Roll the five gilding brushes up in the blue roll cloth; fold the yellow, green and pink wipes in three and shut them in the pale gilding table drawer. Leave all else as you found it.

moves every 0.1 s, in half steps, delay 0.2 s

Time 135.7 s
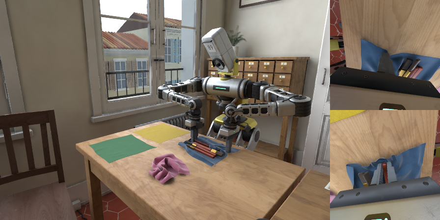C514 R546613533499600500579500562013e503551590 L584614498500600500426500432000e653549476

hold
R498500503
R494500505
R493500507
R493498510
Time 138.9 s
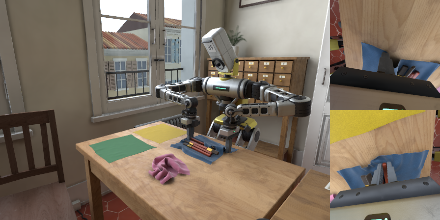C514 R541612539500600500579500562013e499550597 L584614498499600500426499432000e653549476

L463424518503500502500
L442438528508500506540e447474495
L431446533510500507529
L431452533507500507500
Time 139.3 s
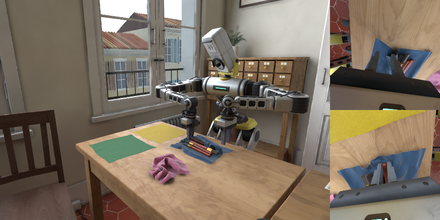C514 R541612539500600500579500562013e499550598 L577600501498600503426500432042e646544475

L456472521
L485490507
L500500500502500501500
hold
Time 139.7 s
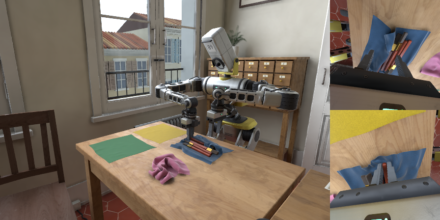C514 R541612539500600500579500562013e499550598 L567593506495600506426500432060e637542475

hold
hold
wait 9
R502502504500496500500
R504504505498494499500
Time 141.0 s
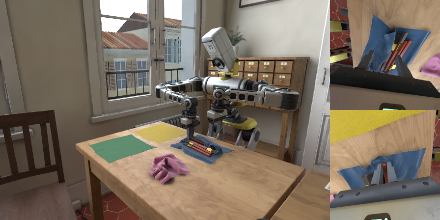C514 R541612539500600500579500562013e499550598 L567593506494600507426500432060e637542475

R504504505
R504504505500496500510
R504504505502498501506
hold
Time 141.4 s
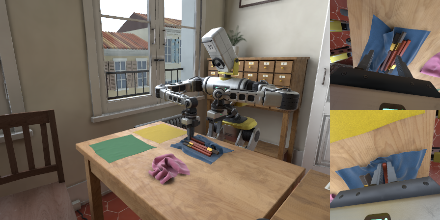C514 R541613540500600499578500563015e498550598 L567593506494600507426500432060e637542475

hold
hold
hold
hold
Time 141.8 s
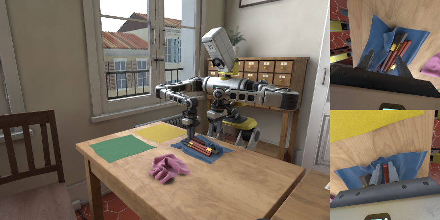C514 R542613541500600500577500564019e498550598 L567593506494600507426500432060e638542475

hold
hold
hold
hold
hold
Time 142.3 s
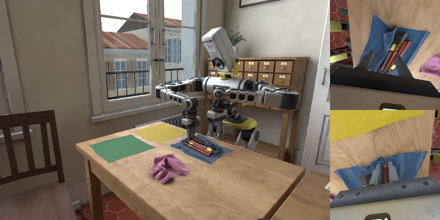C514 R542613541500600500577500564019e498550598 L567593506494600507426500432060e637542475

hold
hold
hold
hold
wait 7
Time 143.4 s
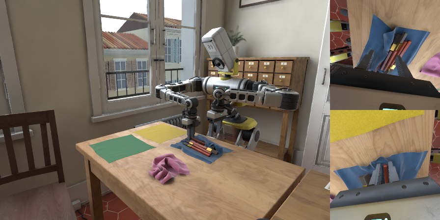C514 R542613541500600500577500564019e498550598 L567593506494600507426500432060e637542475

hold
R500490500
R498480499
R501472496
R501472491500502500500
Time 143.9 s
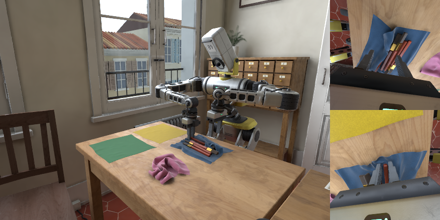C514 R541611541500600500577500564019e498549598 L567593506494600507426500432060e637542475

R502480480500506500500
R503490468500508500500
R503496468500506500500
R502498480500504500500
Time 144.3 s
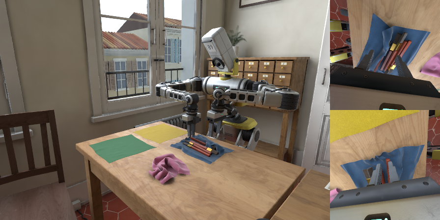C514 R542607536500600500580500561019e500547595 L567593506494600507426500432060e637542475

R500498490500504500500
hold
hold
hold
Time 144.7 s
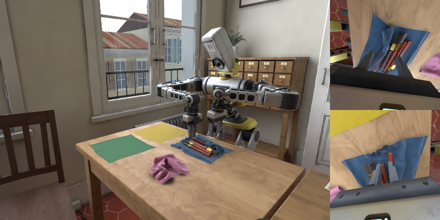C514 R542606533500600500581500559019e501547593 L567593506494600507426500432060e637542475

R504502501e501496498 L507508490498500499485
R506502502500502500500e500496500 L518516478495500497460
R509504501500504500500e502500497 L528524466493500495469
R513506502500506500500e502504497 L533530459495502494480
R516504501498506499500e502504497 L530536463495502494500
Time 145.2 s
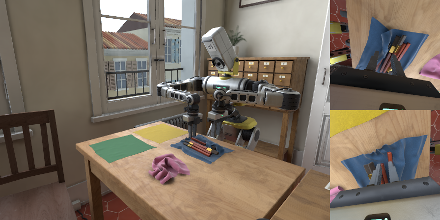C514 R543607534500600500582500558019e501547592 L570595503496600504426500432018e641543475

R513504502498506499500e503502495 L525540471495500497500
R511504502500506500500 L514538483497500498500
R509502501 L505530493
L498516499
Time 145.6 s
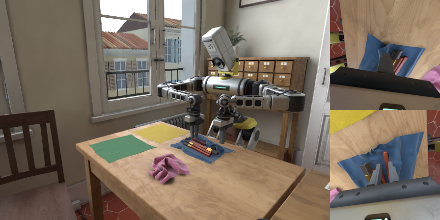C514 R546608534500600499584500554019e502548591 L576603495499600501426500433000e646545475

L499506502
hold
hold
hold
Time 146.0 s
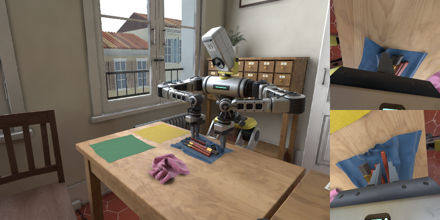C514 R547608534500600500585500553019e502548591 L576607495500600500426500433000e646546475

R500504500 L500502500
R500506500 L500508500
R500510500 L500514500
R500512500 L500516500
R500512500 L500518500
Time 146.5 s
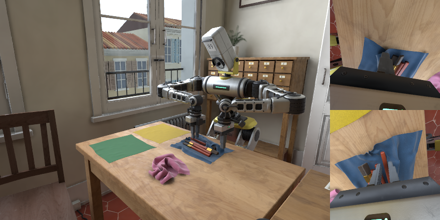C514 R547609534500600499585500553019e502548591 L576608495500600500426500433000e646547475

R500510500 L500518500
R500512500 L500518500
R500514500 L500518500
R498512499 L500514500
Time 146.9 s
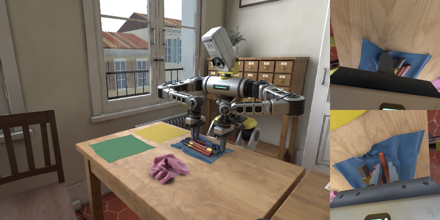C514 R547611534500600500585500553019e502550591 L576612495500600500426500433000e645549476

R500506500 L500510500
R500504500500500500497
R500502500500500500496
R500500500502500501508
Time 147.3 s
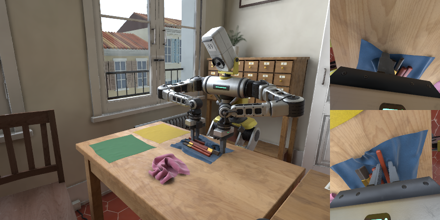C514 R547613534500600499585500553019e502551591 L576614495500600500426500433000e645549476

hold
hold
hold
hold
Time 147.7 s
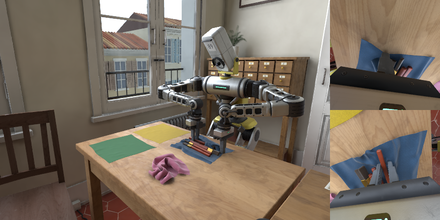C514 R547613534500600500585500553017e503551591 L576614495500600500426500433000e645549476

hold
hold
hold
hold
hold
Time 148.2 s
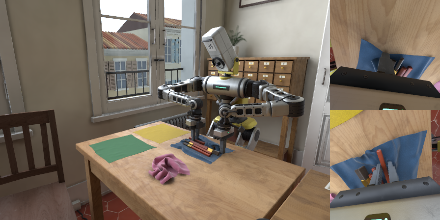C514 R547613534500600500585500553017e503551591 L576614495500600500426500433000e645549476

hold
R498500499
R498500499500500500491
R498500499500500500491
R498500499500500500494
R498500499500502500494
R500500500500502500487
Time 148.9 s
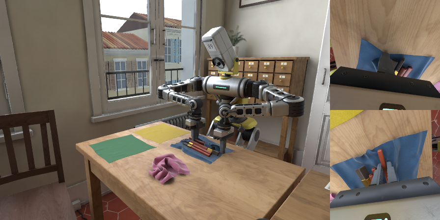C514 R547613534500600500585500553013e503550591 L576614495500600500426500433000e645549476

hold
hold
hold
hold
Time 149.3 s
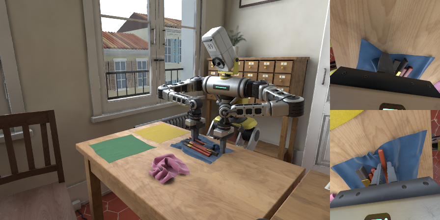C514 R547613534500600500586500552013e503550591 L576614495500600500426500433000e645549476

hold
hold
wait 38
R497500505
R494500508
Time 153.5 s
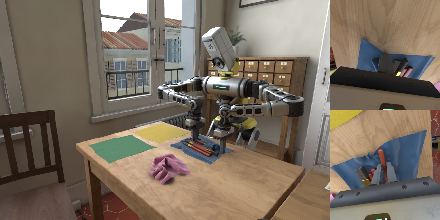C514 R547613534500600500586500552013e503550591 L576614495500600500426500433000e645549476

R493500510
R494500508500498500500
R493500510
R493500510
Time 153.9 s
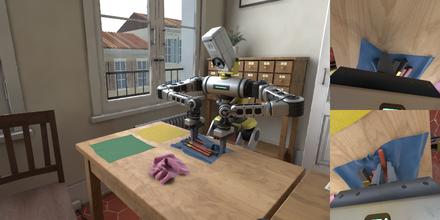C514 R545613536500600500586500552013e501550593 L576614495500600500426500433000e645549476

R493500510
R493500510
R493500510
R493500510
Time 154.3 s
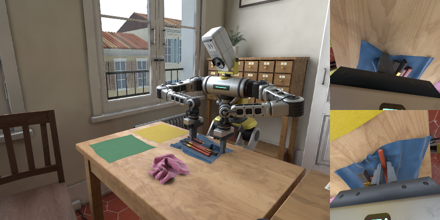C514 R544613538500600499585500552013e500550595 L576614495500600500426500433000e645549476

R493500510
R493500510
R492500512
R492500512
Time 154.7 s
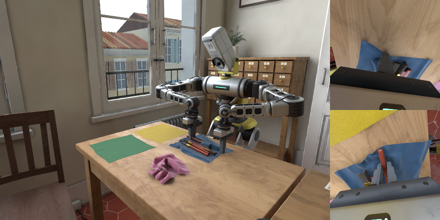C514 R543612540500600499585500552013e499550597 L576614495499600501426500433000e645549476

R492500512
R489498512
R489498512
R492500512
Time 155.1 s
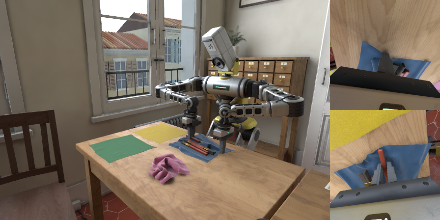C514 R542612542500600499585500552013e498550600 L576614495499600501426500433000e645549476

hold
hold
R500500500500498500500
hold
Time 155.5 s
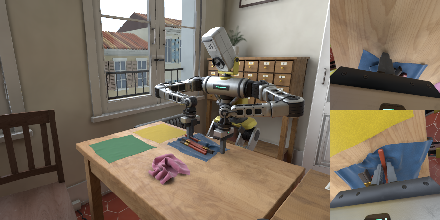C514 R541612544500600500585500552013e497550601 L576614495500600500426500433000e645550476

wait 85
L499476502500500500512
L497452505500500500523
L491450516500510500500
L486462527500520500511
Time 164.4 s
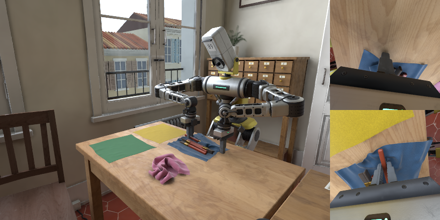C514 R541612543500600500585500552013e497550601 L576611495500600500426500433018e645548475

L482472534498524499500
L482476536498522499500
L489486524500514500500
hold
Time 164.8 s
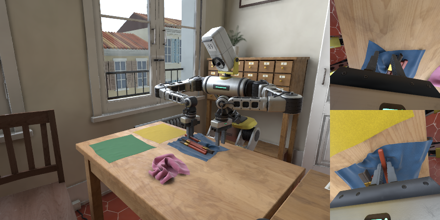C514 R541612544500600500585500552013e497550601 L573603502500600500417500444034e639545475

hold
hold
hold
hold
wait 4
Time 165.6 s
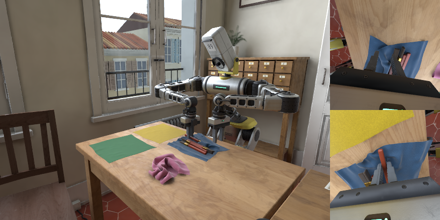C514 R541612544500600500585500552013e497550601 L572602503500600500415500448034e638545475

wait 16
L497508508500488500506
L496518517500476500511
L495520521500472500500
L496524519500474500500
L497542512500484500500e489516502
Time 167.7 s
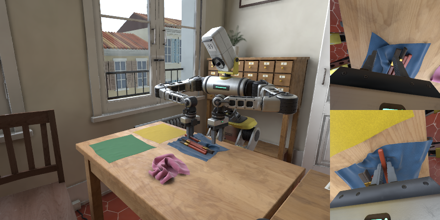C514 R541612544500600500585500552013e497550601 L571604506500600500423500436045e636547476

Re498494499 L498556506500492500500e493522503
L499538502e496516502
Le500502500
hold
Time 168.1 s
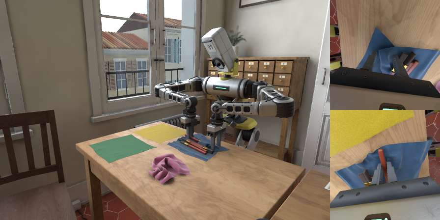C514 R541612543500600500585500552013e497549601 L571614508500600500429500430045e635551476

L500500500
hold
L500500500500500500492
hold
hold
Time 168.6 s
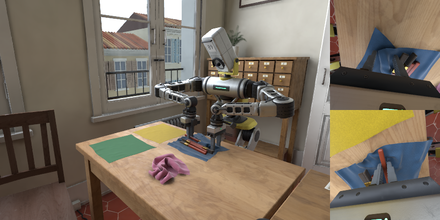C514 R541612544500600500585500552013e497549601 L571614508500600500429500430038e635550476

hold
L500500500500500500492
hold
hold
hold
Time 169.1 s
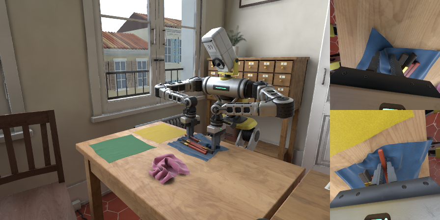C514 R541612544500600500585500552013e497549601 L571614508500600500429500430029e635550476

L500500500500500500491
hold
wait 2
L500500500500500500493
hold
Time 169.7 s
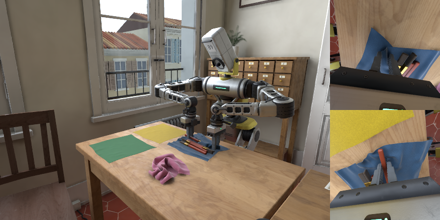C514 R541612544500600500585500552013e497549601 L571614508500600500429500430020e635550476

hold
hold
L500500500500500500493
L500500500500500500493
L502502501501500498495
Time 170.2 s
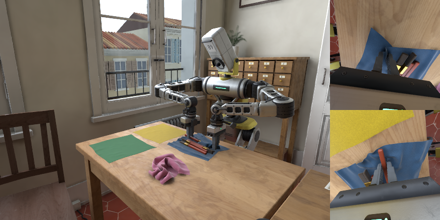C514 R541612544500600500585500552013e497549601 L570614508500600500429500430004e635550476

hold
hold
hold
hold
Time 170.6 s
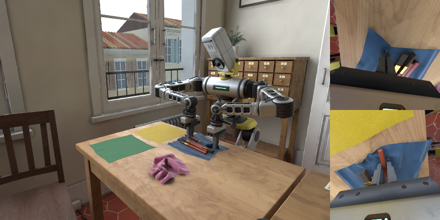C514 R541612544500600500585500552013e497549601 L570614508500600500429500430002e634550476

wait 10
R499500502
R495500507
R493498510
R493498510
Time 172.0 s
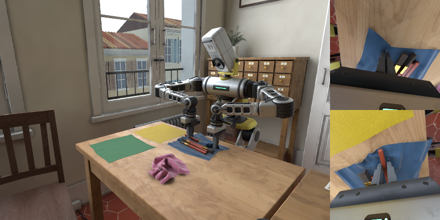C514 R541612544500600500585500552013e497549601 L571614508500600500429500430002e634550476

R493500510
R492500509
R490500510
R489498512
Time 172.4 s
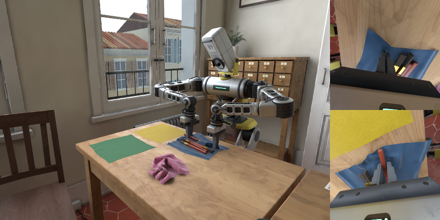C514 R540612546500600499585500553013e496549604 L570614508500600500429500430002e634550476

R489498512
R489500512 L505502496
R487500513
R485500514
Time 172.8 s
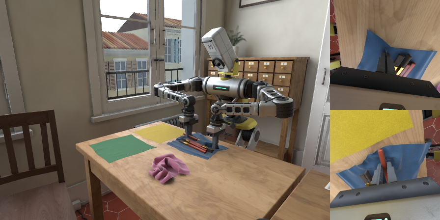C514 R539612548501600499585500553013e495549606 L570614509499600501429500430002e634551476

R485500514
R499500497502500501500 L500500500500500500500
R501502496
hold
